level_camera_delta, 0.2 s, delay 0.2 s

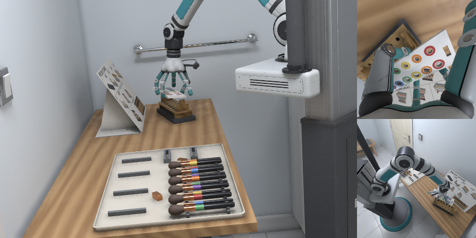R -63 439 2057, -10 99 -4, -94 -11 -31, 99, tips 0 -35 147, 112 -36 129, 40 56 147, -41 56 147, -110 -36 130. Base. Camera 571, -3 26 97, 100 10 0

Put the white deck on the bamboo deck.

R521512571500497501485t500516494i500500500m490485500r510485500l498500499
